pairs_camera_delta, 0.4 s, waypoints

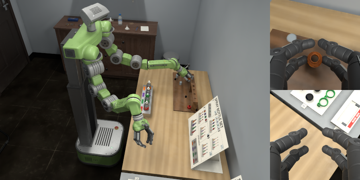R 63 307 1270, 28 95 16, -85 32 -42, 25, tips 18 -20 147, 18 20 147, -18 21 147, -18 -21 146. L 497 -109 1982, 72 45 52, 14 65 -75, 4, tips 18 12 143, 18 -8 142, -18 -20 146, -18 20 146. Base. Camera 1254, 2 -76 -65

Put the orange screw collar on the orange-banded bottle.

R: position x=-1 y=+0 z=+0 rotation rx=-0.1 ry=+0.0 rz=+0.0 grip=+1 thumb thumb_x=+0 thumb_y=+0 thumb_z=+0 index index_x=+0 index_y=+0 index_z=+0 middle middle_x=+0 middle_y=+0 middle_z=+0 ring ring_x=+0 ring_y=+0 ring_z=+0 | L: position x=-112 y=-33 z=-85 rotation rx=+0.1 ry=+5.8 rz=+5.2 grip=-1 thumb thumb_x=+0 thumb_y=+0 thumb_z=-1 index index_x=+0 index_y=+0 index_z=+0 middle middle_x=+0 middle_y=+13 middle_z=-4 ring ring_x=+0 ring_y=-13 ring_z=-4 | base forward=+0 left=+0 turn_left=+0.0
